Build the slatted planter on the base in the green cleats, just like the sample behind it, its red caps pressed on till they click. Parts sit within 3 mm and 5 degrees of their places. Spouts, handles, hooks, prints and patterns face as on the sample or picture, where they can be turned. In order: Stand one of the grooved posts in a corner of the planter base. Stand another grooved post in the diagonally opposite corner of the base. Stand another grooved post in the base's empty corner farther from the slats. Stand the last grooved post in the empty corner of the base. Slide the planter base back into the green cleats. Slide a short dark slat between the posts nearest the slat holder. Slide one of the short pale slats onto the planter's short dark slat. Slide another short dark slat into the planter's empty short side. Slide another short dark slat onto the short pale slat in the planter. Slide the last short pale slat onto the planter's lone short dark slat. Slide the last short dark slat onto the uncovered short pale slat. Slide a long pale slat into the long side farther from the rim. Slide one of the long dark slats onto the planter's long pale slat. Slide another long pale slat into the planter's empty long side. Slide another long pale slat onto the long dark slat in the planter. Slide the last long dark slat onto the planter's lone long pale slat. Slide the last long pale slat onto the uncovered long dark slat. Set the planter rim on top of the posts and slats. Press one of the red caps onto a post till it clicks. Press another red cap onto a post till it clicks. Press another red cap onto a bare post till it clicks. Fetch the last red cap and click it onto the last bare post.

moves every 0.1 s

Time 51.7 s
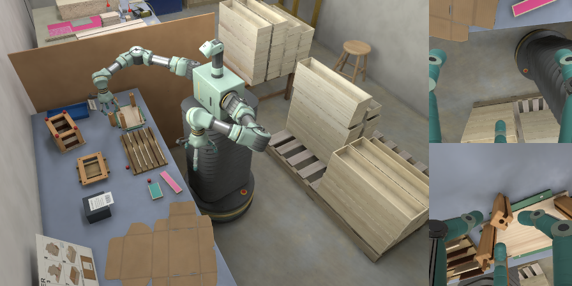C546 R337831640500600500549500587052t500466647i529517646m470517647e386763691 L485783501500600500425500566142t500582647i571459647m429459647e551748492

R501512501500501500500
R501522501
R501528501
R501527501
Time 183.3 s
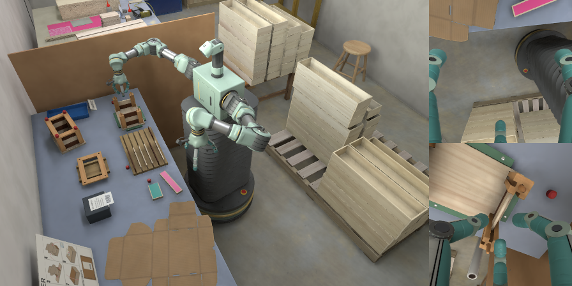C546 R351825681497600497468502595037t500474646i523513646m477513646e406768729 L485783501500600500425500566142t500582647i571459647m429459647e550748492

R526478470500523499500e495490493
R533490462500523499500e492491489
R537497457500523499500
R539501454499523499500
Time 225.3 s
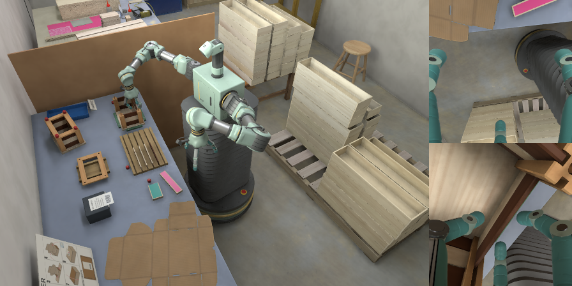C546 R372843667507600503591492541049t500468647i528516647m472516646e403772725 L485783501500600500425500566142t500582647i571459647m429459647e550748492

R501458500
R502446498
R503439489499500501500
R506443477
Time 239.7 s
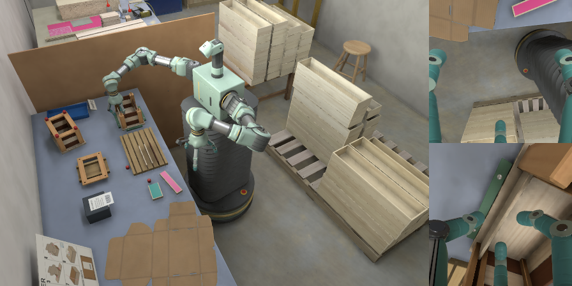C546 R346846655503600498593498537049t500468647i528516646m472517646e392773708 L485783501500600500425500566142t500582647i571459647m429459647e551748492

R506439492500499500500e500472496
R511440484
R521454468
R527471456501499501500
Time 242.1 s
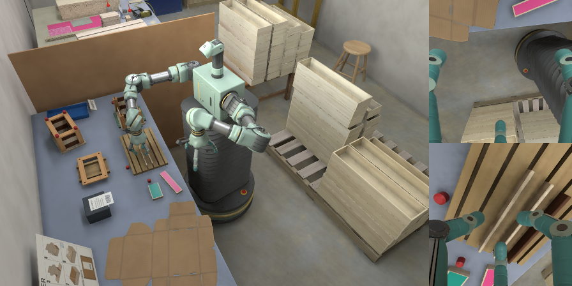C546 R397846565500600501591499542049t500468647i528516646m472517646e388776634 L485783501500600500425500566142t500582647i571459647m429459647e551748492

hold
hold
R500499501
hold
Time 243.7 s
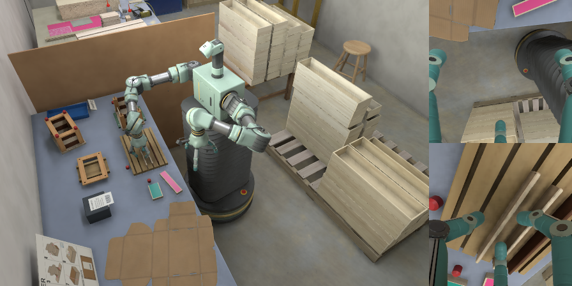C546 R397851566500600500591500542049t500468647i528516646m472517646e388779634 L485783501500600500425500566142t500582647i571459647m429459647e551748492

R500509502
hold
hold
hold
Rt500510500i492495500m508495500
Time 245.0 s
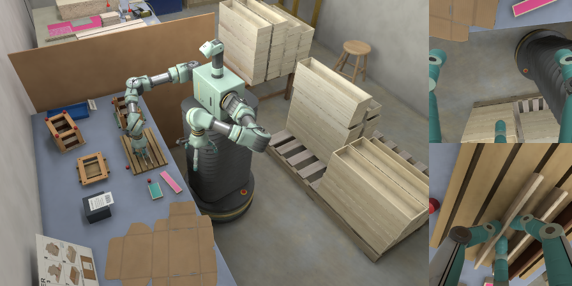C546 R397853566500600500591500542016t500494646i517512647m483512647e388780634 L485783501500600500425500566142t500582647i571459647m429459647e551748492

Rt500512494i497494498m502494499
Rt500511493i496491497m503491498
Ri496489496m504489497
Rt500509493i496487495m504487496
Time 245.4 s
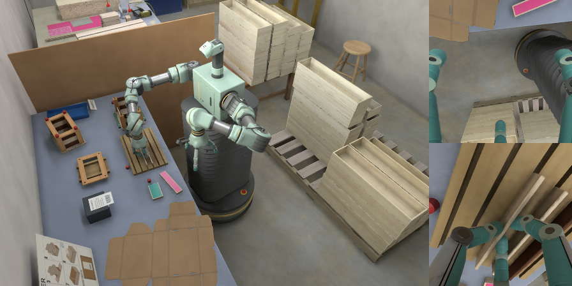C546 R397853566500600500591500542015t500495645i517512647m483512647e388780634 L485783501500600500425500566142t500582647i571459647m429459647e551748492

R500497501
R500488501
R500476502
R499459505
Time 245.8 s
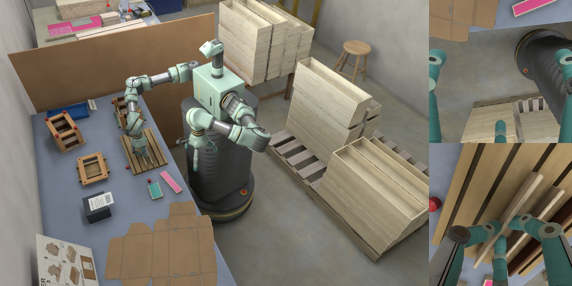C546 R397850566500600500591499542014t500493645i517509646m483509647e388779635 L485783501500600500425500566142t500582647i571459647m429459647e551748492

R497448512
R493448528500500499500
R489457545
R484470559501500498500
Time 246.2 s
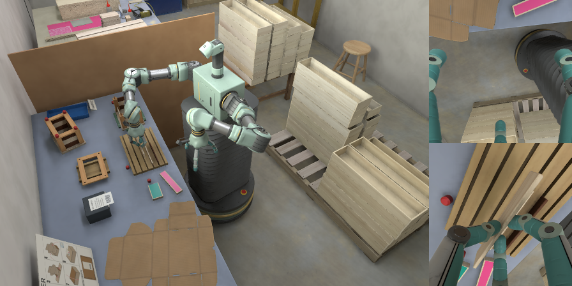C546 R395834573501600500591499542014t500492645i517509646m483509647e385768643 L485783501500600501425500566142t500582647i571459647m429459647e551748492

R482478566
R482483568
R483485569501500499500
R483485568501500499500
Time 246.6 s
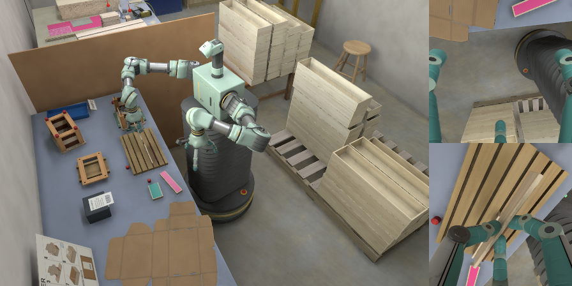C546 R389828596502600501591498542014t500492645i517509646m483509647e383763666 L485783501500600500425500566142t500582647i571459647m429459647e551748492

R482485568501500498500
R482485567
R482485568501500498500
R482485568
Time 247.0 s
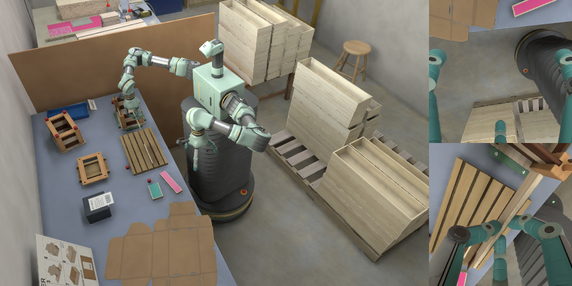C546 R384823616504600501591496542014t500492645i517509646m483509647e386761689 L485783501500600500425500566142t500582647i571459647m429459647e551748492

R482485568
R482485567502500499500
R482485567
R482484567
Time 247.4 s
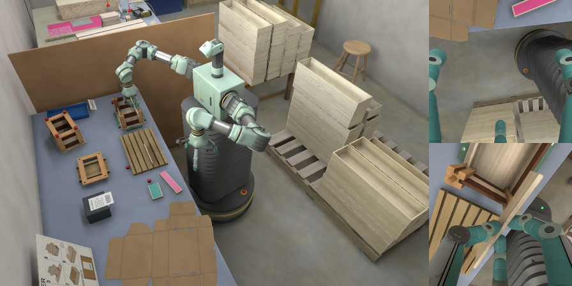C546 R377818642505600502591494542014t500492645i517509646m483509647e393761709 L485783501500600500425500566142t500582647i571459647m429459647e551748492

R483486566501501499500
R485496559
R488508548501500498500
R492518530
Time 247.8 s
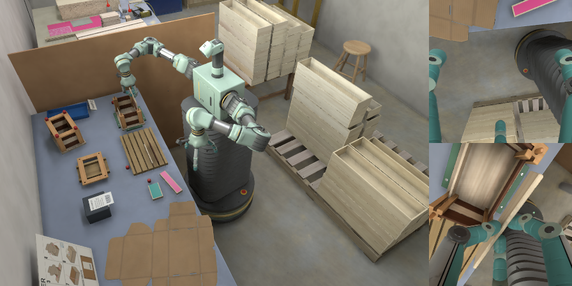C546 R373815661506600502591493541014t500492645i517509646m483509647e402764723 L485783501500600500425500566142t500582647i571459647m429459647e550748492

R497521514
R500519503
R501514500
hold
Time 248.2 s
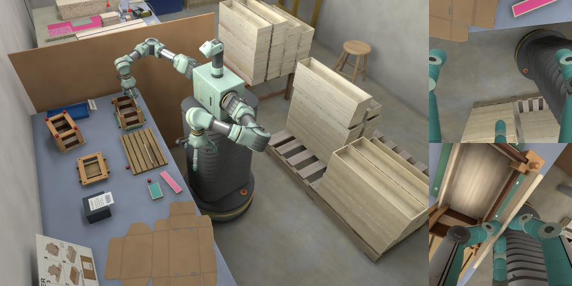C546 R371823667508600503591492541014t500492645i517509646m483509647e403767725 L485783501500600500425500566142t500582647i571459647m429459647e550748492

R501502500
Re499496498
hold
hold
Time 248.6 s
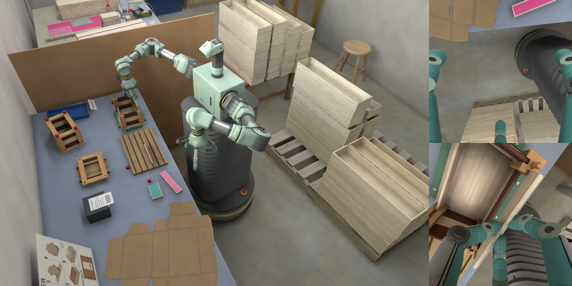C546 R371824667507600503591492541014t500492645i517509646m483509647e403767725 L485783501500600500425500566142t500582647i571459647m429459647e550748492

hold
R502500502500500503500
R503501503500500506500
R504503503500500506500
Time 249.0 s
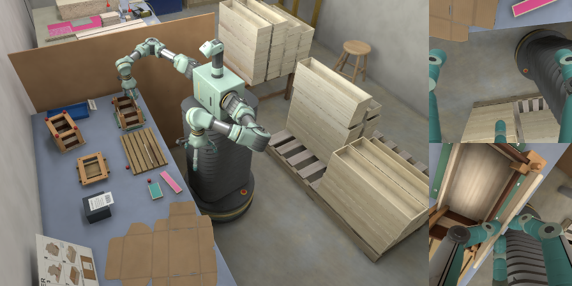C546 R371824667505600503591494541014t500492645i517509646m483509647e404767726 L485783501500600500425500566142t500582647i571459647m429459647e550748492

R503503501501500504500
R502503499
R502503498
R502502498
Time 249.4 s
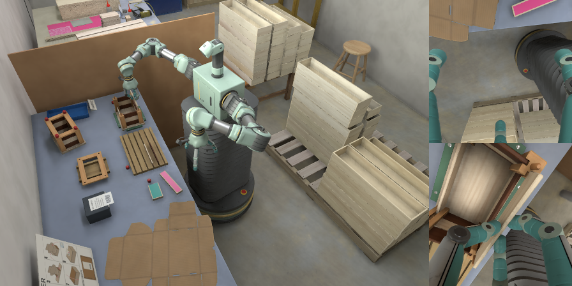C546 R372826667501600504591497541014t500492645i517509646m483509647e405767727 L485783501500600500425500566142t500582647i571459647m429459647e550748492

R502502499499500499500
R501502500498500499500
R501502501497500499500
R500504502497500499500
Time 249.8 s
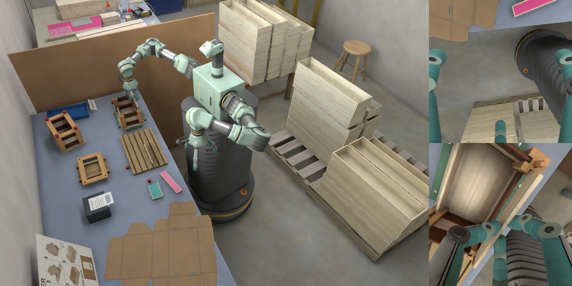C546 R372827667502600503591497541014t500492645i517509646m483509647e405768727 L485783501500600500425500566142t500582647i571459647m429459647e550748492

R500506502497500499500
R500512502
R500516501
R501517501
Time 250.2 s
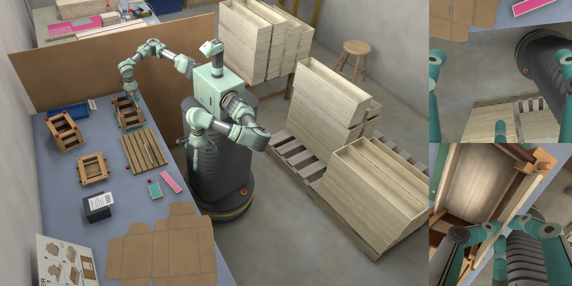C546 R372831667503600500591497541014t500492645i517509646m483509647e405770728 L485783501500600500425500566142t500582647i571459647m429459647e550748492

R501513501
R501508501
hold
R501500500
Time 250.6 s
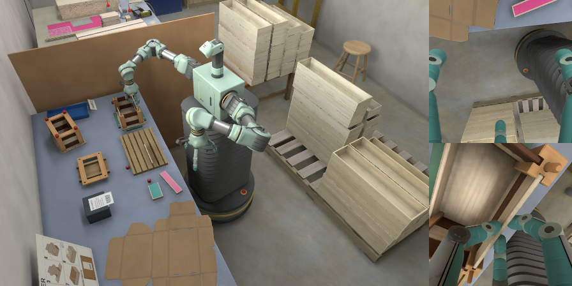C546 R372835667503600500591497541014t500492645i517509646m483509647e405771728 L485783501500600500425500566142t500582647i571459647m429459647e550748492

hold
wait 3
R502498499
hold
hold
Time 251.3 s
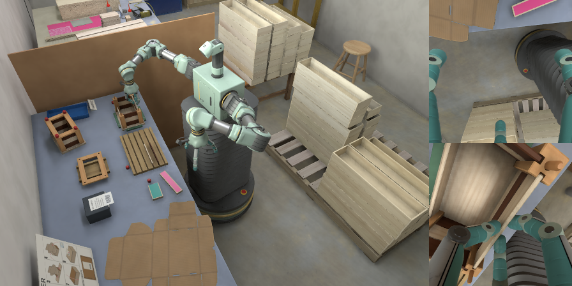C546 R372835667503600500591497541014t500492645i517509646m483509647e405771728 L485783501500600500425500566142t500582647i571459647m429459647e550748492

hold
hold
Rt500492502i510506499m490506499
Rt500488503i508505498m492505498
Rt500486504i508505498m492505498
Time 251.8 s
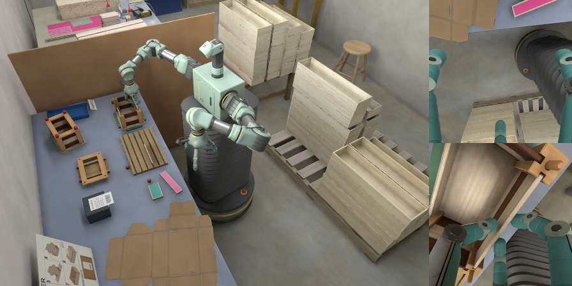C546 R372835667503600500591497541029t500484647i523512645m477512645e405771728 L485783501500600500425500566142t500582647i571459647m429459647e550748492

Rt500495502i512507500m488507500
Rt500504499i507505501m493505501
Rt500508498i504503502m496503502
hold
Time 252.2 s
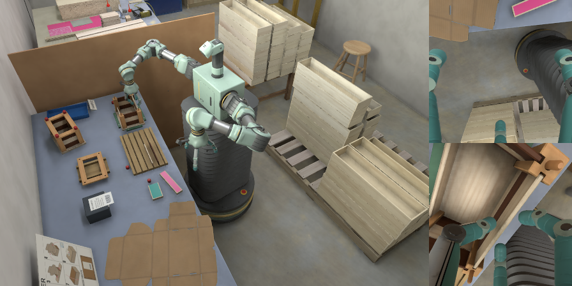C546 R372835667503600500591497541040t500486647i531517646m470517646e405771728 L485783501500600500425500566142t500582647i571459647m429459647e550748492

Ri499500501
hold
Rt500501500m501500500
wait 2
R501489500
R501476500
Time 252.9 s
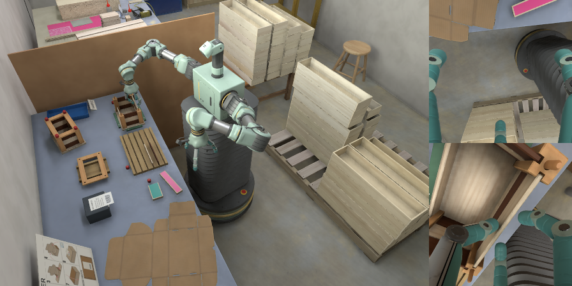C546 R372834667503600500591497541038t500488647i530517646m470517647e405770728 L485783501500600500425500566142t500582647i571459647m429459647e550748492

R502459496
R506449490
R513455474
R521470458500500501500e481479471
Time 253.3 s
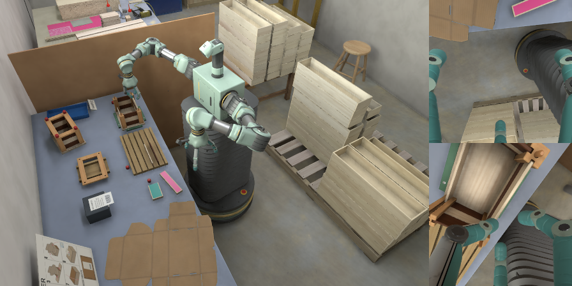C546 R374819662503600500591498541038t500488647i530517646m471517647e404766726 L485783501500600500425500566142t500582647i571459647m429459647e550748492

R526492445e476482463
R528508440
R529519440
R529522440
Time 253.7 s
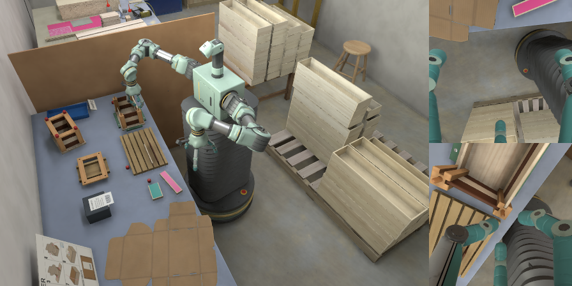C546 R382820644502600501591498541038t500488647i530517646m471517647e395762712 L485783501500600500425500566142t500582647i571459647m429459647e550748492

R529522441499499500500
R528522441
R528522441
R528522441499500501500
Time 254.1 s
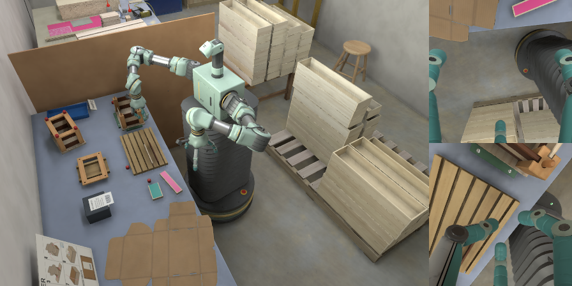C546 R391828623502600500591498542038t500488647i530517646m471517647e387763693 L485783501500600500425500566142t500582647i571459647m429459647e550748492

R528522441e487511433
R528522441e492510430
R528523441e496512431
R528523442e501515430
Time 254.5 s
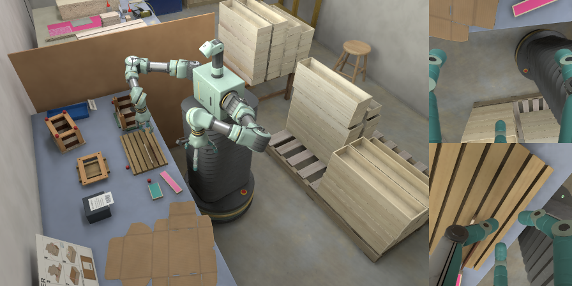C546 R401837599501600500591499542038t500488647i530517646m471517647e382767669 L485783501500600500425500566142t500582647i571459647m429459647e551748492

R528522442499500501500e505520432
R527521444e509519435
R525519450
R520516457
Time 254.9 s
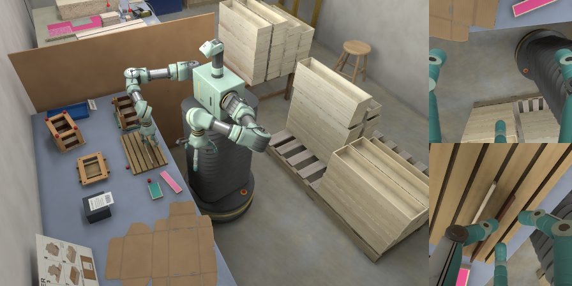C546 R409845580500600500591500542038t500488647i530517646m471517647e384773647 L485783501500600500425500566142t500582647i571459647m429459647e551748492

R515511469
R510507480
R505503491
hold
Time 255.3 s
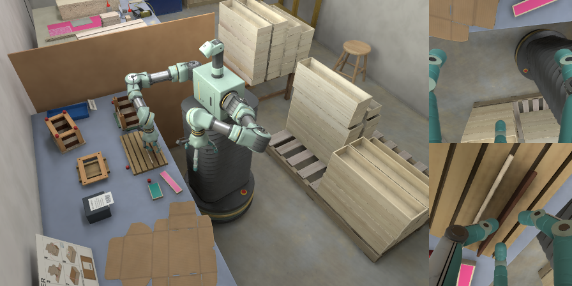C546 R412848572500600500591500542038t500488647i530517646m471517647e387775637 L485783501500600500425500566142t500582647i571459647m429459647e551748492

hold
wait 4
R500499502
R499499503
hold
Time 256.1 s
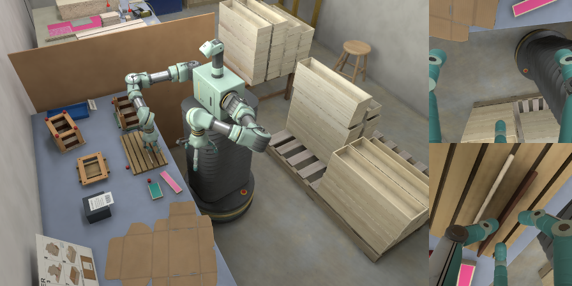C546 R412848572500600500591500542038t500488647i530517646m471517647e387776637 L485783501500600500425500566142t500582647i571459647m429459647e551748492

R500499502
hold
hold
R501504501
R500510501
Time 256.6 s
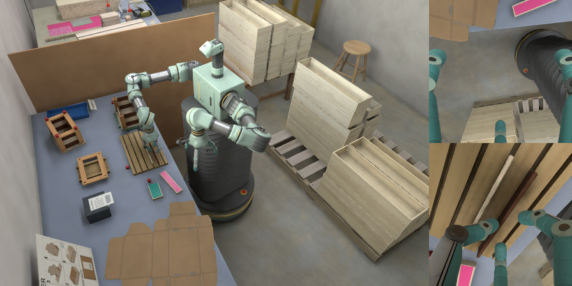C546 R412849573500600500591500542038t500488647i530517646m471517647e387776638 L485783501500600500425500566142t500582647i571459647m429459647e551748492

R500515501
R500514501
R500509501
hold
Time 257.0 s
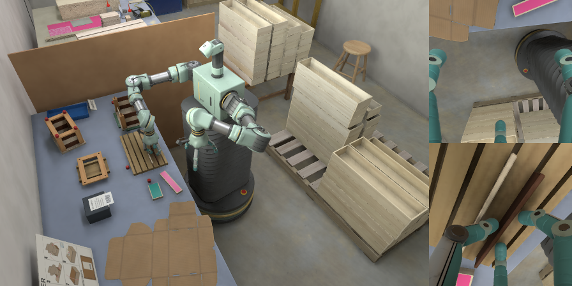C546 R412853573500600500591500542038t500488647i530517646m471517647e387779637 L485783501500600500425500566142t500582647i571459647m429459647e551748492

hold
hold
Rt500507498i492495501m508495500
Ri490494501m511493500
Rt500506498i489494501m511493500
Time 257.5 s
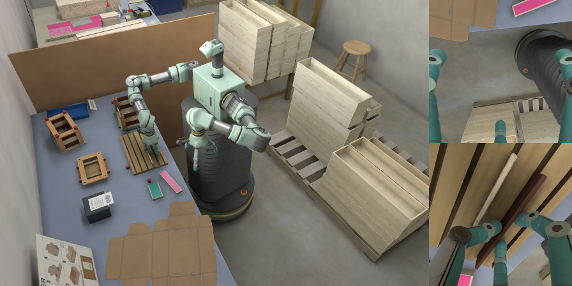C546 R412853573500600500591500542024t500494646i523514647m477513647e387779637 L485783501500600500425500566142t500582647i571459647m429459647e551748492

Ri492495500m508495500
Rt500504498i489493498m510494498
Rt500505497i486491496m513492497
Rt500507496i485490494m514491495
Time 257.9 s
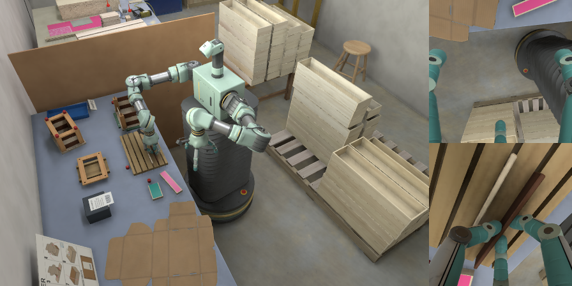C546 R412853573500600500591500542014t500493646i516510648m484510648e387779637 L485783501500600500425500566142t500582647i571459647m429459647e551748492

Rt500509495i486489492m513490493
Rt500511495i490490493m510491493
Rt500512494i493491494m506492494
hold
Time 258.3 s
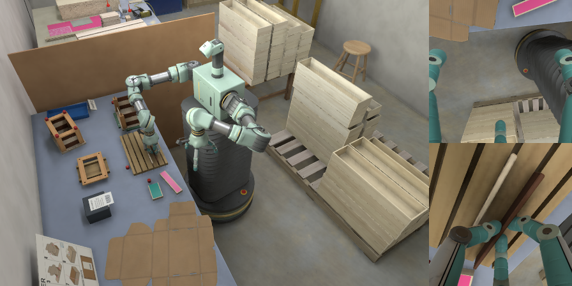C546 R412853573500600500591500542012t500493646i515510647m485510646e387779637 L485783501500600500425500566142t500582647i571459647m429459647e551748492

hold
hold
R501489501
R501478501
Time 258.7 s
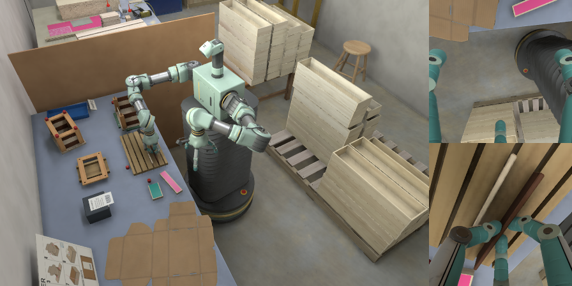C546 R412852573500600500591500542012t500494646i515510647m485510646e387779637 L485783501500600500425500566142t500582647i571459647m429459647e551748492

R499461503
R495451508
R485449519
R476456531500501501500
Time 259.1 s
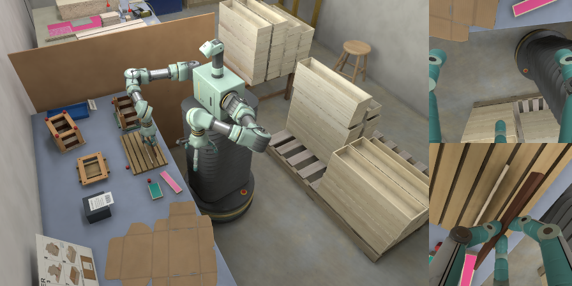C546 R409837576500600499591500542012t500494646i515510647m485510646e386769640 L485783501500600501425500566142t500582647i571459647m429459647e551748492

R466468542
R462478548
R459484551
R459486551
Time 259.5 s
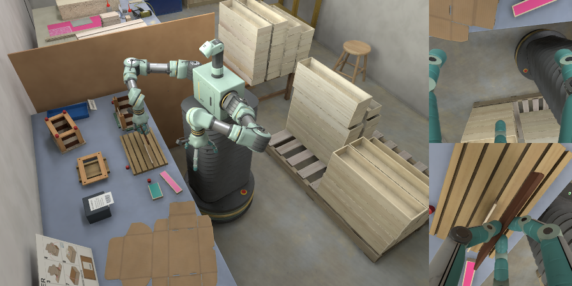C546 R396829592499600499591501541012t500494646i515510647m485510646e383763659 L485783501500600500425500566142t500582647i571459647m429459647e551748492

R459486551
R459486551
R458486551
R458486551500500501500
